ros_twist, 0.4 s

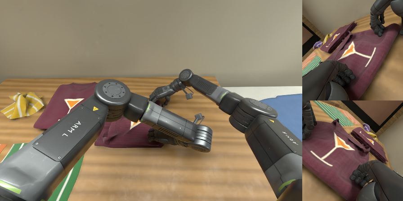R 545 -44 822, -2 21 -98, -14 97 21, 49, tips 15 15 124, 21 79 126, 4 80 126, -12 80 122, -28 82 109. L 348 -45 820, 9 17 -98, -48 -86 -19, 49, tips 15 -16 124, 21 -80 126, 4 -79 126, -12 -80 122, -28 -82 109. Base. Head 0 46. Camera 94 -2 1373, 66 0 -75, 0 -100 0

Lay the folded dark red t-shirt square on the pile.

right_twist: {linear: {x: 0.001, y: 0.001, z: 0.000}, angular: {x: 0.00, y: 0.00, z: 0.00}}
right_gripper: {position: 0.053}
right_thumb: {thumb_x: 0.001, thumb_y: -0.005, thumb_z: 0.000}
right_index: {index_x: 0.000, index_y: 0.000, index_z: 0.000}
right_middle: {middle_x: 0.000, middle_y: 0.000, middle_z: 0.000}
right_ring: {ring_x: 0.000, ring_y: 0.000, ring_z: 0.000}
right_little: {little_x: 0.000, little_y: 0.000, little_z: 0.000}
left_twist: {linear: {x: 0.000, y: 0.001, z: 0.000}, angular: {x: 0.00, y: 0.00, z: 0.00}}
left_gripper: {position: 0.054}
left_thumb: {thumb_x: -0.001, thumb_y: 0.007, thumb_z: 0.001}
left_index: {index_x: 0.000, index_y: 0.000, index_z: 0.000}
left_middle: {middle_x: 0.000, middle_y: 0.000, middle_z: 0.000}
left_ring: {ring_x: 0.000, ring_y: 0.000, ring_z: 0.000}
left_little: {little_x: 0.000, little_y: 0.000, little_z: 0.000}
cmd_vel: {linear: {x: 0.000, y: 0.000}, angular: {z: 0.000}}
head: {pan: 0.00, tilt: 0.00}
